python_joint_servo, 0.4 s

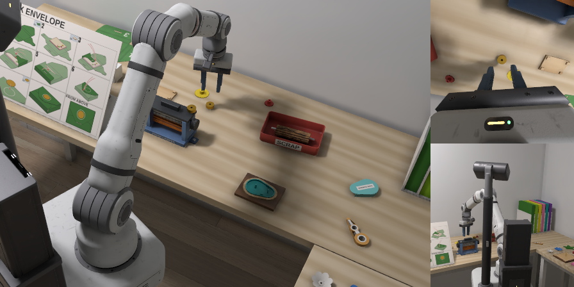R joints -23 36 86 1 58 -17, 608 239 87, -1 1 -100, -65 76 1, 35. Torso joints 401. Base. Camera -347 -748 1205, 50 50 -70, 74 -67 6
arm.servo_j([-0.408, 0.623, 1.506, 0.009, 1.016, -0.302])
arm.gripper.move(0.035)
torso.move(0.401)
base.move(0.000, 0.000, 0.000)

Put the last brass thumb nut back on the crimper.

arm.servo_j([-0.407, 0.673, 1.528, 0.008, 0.945, -0.487])
